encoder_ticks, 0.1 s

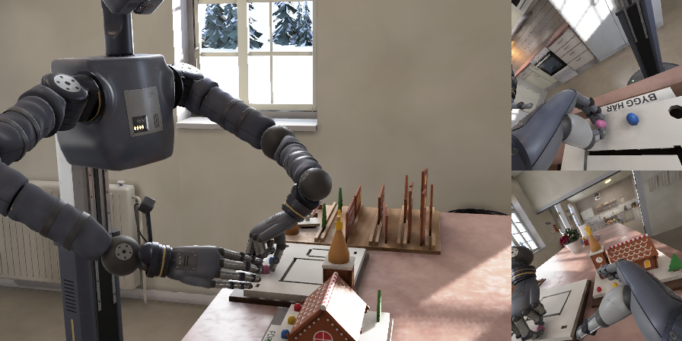R joints 54 70 -89 96 -145 -22 -84, 533 -235 1024, 13 89 -44, 98 -4 20, 96, tips 15 -12 123, 21 106 124, 4 106 125, -13 107 122, -28 104 102. L joints 63 7 -76 57 100 -89 -99, 486 -27 943, -2 -3 -100, 82 58 -3, 10, tips 15 -35 124, 24 -59 125, 6 -60 125, -10 -43 56, -22 -42 51. Torso joints 823. Base. Camera 1211 -1238 1480, -51 83 -22, 85 52 -2
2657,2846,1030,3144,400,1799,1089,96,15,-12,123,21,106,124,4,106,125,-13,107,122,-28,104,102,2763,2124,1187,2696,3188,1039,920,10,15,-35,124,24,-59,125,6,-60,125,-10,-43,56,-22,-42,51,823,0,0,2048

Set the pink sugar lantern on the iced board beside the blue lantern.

2655,2844,1031,3142,400,1797,1087,96,15,-12,123,21,106,124,4,106,125,-13,107,122,-28,104,102,2770,2125,1171,2693,3201,1048,917,0,16,-46,120,22,-54,124,6,-53,122,-11,-42,56,-21,-42,51,824,0,0,2048
